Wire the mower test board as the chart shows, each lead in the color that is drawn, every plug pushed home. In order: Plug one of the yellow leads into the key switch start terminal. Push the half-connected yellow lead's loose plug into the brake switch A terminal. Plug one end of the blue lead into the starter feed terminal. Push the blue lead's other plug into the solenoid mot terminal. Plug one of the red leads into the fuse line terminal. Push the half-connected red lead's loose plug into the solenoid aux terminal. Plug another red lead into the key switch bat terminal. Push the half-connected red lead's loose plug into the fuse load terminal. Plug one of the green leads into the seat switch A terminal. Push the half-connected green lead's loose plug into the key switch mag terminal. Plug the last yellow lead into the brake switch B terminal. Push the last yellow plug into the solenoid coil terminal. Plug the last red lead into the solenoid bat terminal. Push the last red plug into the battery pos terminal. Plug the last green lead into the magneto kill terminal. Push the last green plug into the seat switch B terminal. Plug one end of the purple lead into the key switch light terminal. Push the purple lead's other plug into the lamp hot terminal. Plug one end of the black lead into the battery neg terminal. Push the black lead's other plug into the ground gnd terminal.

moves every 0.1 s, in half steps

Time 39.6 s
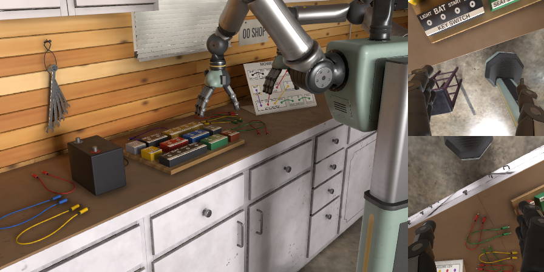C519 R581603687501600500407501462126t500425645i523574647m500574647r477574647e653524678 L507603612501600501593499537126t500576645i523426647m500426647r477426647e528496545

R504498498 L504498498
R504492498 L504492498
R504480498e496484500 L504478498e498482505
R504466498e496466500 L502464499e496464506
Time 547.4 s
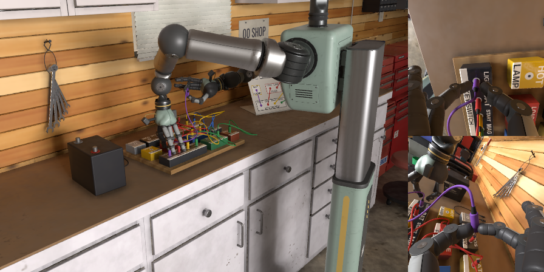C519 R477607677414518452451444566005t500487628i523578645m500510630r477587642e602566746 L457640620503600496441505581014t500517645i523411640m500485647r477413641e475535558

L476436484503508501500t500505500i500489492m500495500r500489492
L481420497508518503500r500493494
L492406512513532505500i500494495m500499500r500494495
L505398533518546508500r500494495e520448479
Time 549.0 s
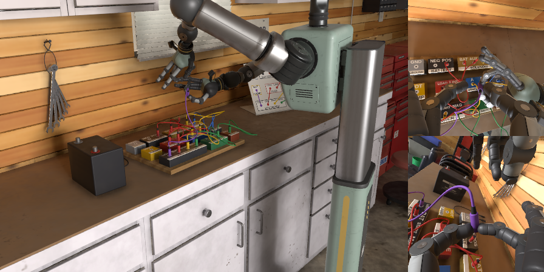C519 R477607677414518452451444567005t500487628i523578645m500510630r477587642e602566746 L473586674484583554583481553024t500521645i523399631m500480647r477398629e484510561

Rt500506497m500485489 L517518510505510507500
L509512501
L504502498503500501500
hold
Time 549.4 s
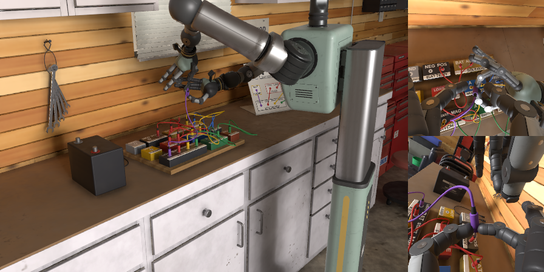C519 R477607677414518452451444566005t500487628i523578645m500510629r477587642e602566746 L475588676484581557585482549024t500521645i523399631m500480647r477398629e484511562

L501498497500500500500
L501500497
L503506497
L505512496
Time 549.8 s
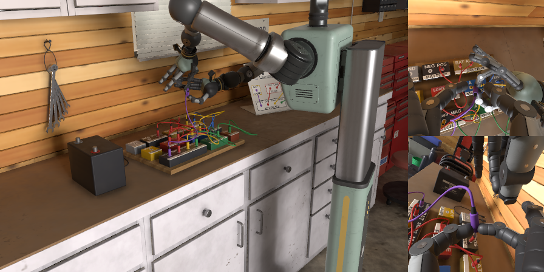C519 R477607677414518452451444567005t500487628i523578645m500510629r477587642e602566746 L475589676484581557586483549024t500521645i523399631m500480647r477398629e484512562

L505520496
L507528497502500499500
L510534494502502499500
L511534491
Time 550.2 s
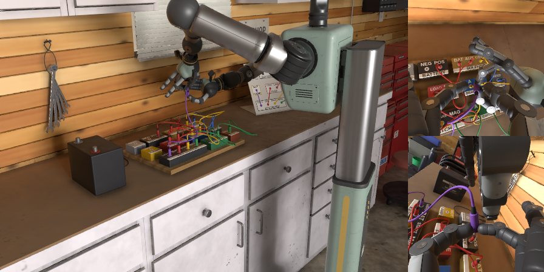C519 R477607677414518452451444567005t500487628i523578645m500510629r477587642e602566746 L477596675485581557586482548024t500521645i523399631m500480647r477398629e482515562

L511526491
L511520491t500499500i500498498m500502500
L510512492m500504499
L506506493t500493498i500501500m500511496r500503503
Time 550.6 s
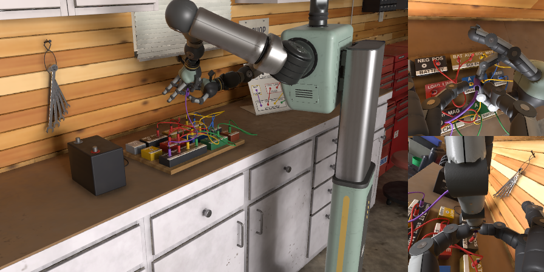C519 R477607677414518452451444566005t500487628i523578645m500510629r477587642e602566746 L478600674485580557586482548021t500521645i523400631m500482646r477398629e481517561

Lt500498500i500498498m500501500r500499500
L501500497t500496499i500498498m500506498r500501501
Lt500501501i500495496m500497502r500499499
Lt500498501m500501501
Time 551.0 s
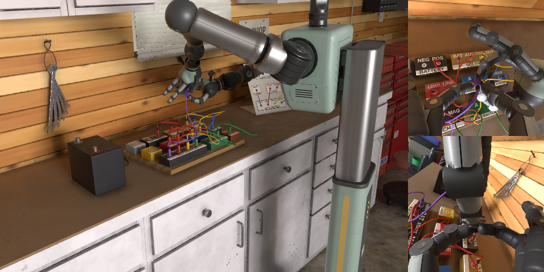C519 R477607677414518452451444567005t500487628i523578645m500510629r477587642e602566746 L478600674485580557586482548014t500518644i523401632m500486645r477399631e481518561

Lt500497501m500501502
Lm500503501
Lt500501500m500504500
Lt500501500m500505500
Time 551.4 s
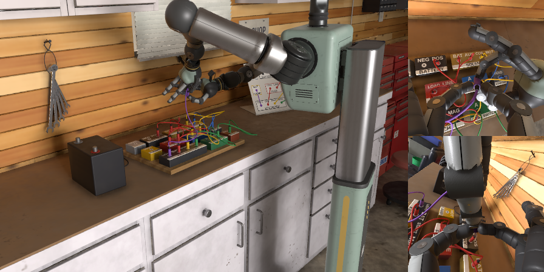C519 R477607677414518452451444567005t500487628i523578645m500510629r477587642e602566746 L478600674485581557586482548011t500517645i523399630m500489647r477399631e481518561

Lm500505500
Lt500495498i500499499m500507497r500499499
Lt500485494i500502501m500519489r500501501
Lt500477489i500505504m500530480r500504504
Lt500475488i500507505m500533478r500507506
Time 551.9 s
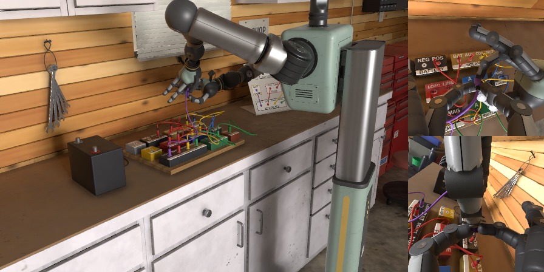C519 R477607677414518452451444567005t500487628i523578645m500510629r477587642e602566746 L478600674485581557586482548006t500515644i523403634m500492646r477400632e481518561

Li500506504r500508506
Lt500477488i500503502
Li500501501r500506504
Lr500506504
